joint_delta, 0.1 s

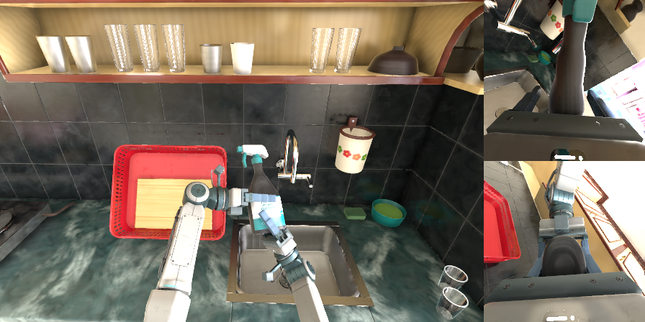R joints 26 -8 59 136 -67 -54, 713 -30 459, 41 59 70, -67 -33 66, 58. L joints 41 -9 69 63 -78 158, 752 -48 485, 25 -94 -23, -66 -34 67, 91. Torso joints 940. Head 2 29. Camera 149 2 960, 87 3 -49, 3 -100 0

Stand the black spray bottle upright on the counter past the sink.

R501500501500496497493 L501497500497502500500
